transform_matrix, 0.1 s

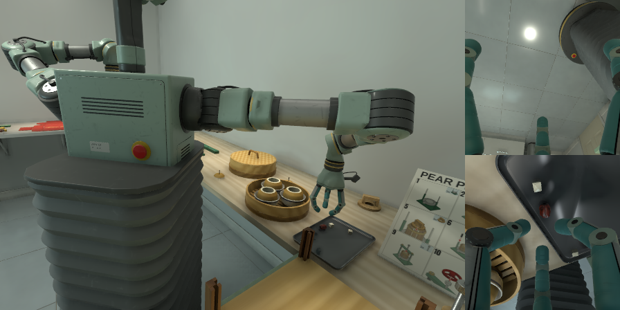R 208 -581 87, 0 0 -100, -96 27 0, 34, tips 0 -25 147, 22 12 147, -22 12 147. L 376 298 351, 0 0 -100, 0 -100 0, 142, tips 0 82 147, 71 -41 147, -71 -41 147. Base. Camera -533 -336 490, 94 12 -30, 14 -99 5
right matrix: -0.269 -0.963 -0.002 0.208 -0.963 0.269 0.004 -0.581 -0.003 0.003 -1.000 0.087; gripper: 0.034; thumb: 0.000 -0.025 0.147; index: 0.022 0.012 0.147; middle: -0.022 0.012 0.147
left matrix: 1.000 0.001 -0.002 0.376 0.001 -1.000 0.001 0.298 -0.002 -0.001 -1.000 0.351; gripper: 0.142; thumb: 0.000 0.082 0.147; index: 0.071 -0.041 0.147; middle: -0.071 -0.041 0.147
base: 0.000 0.000 0.000

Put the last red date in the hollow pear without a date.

right matrix: -0.269 -0.963 -0.002 0.205 -0.963 0.269 -0.002 -0.587 0.002 0.001 -1.000 0.067
left matrix: 1.000 0.001 -0.001 0.376 0.001 -1.000 0.001 0.298 -0.001 -0.001 -1.000 0.351
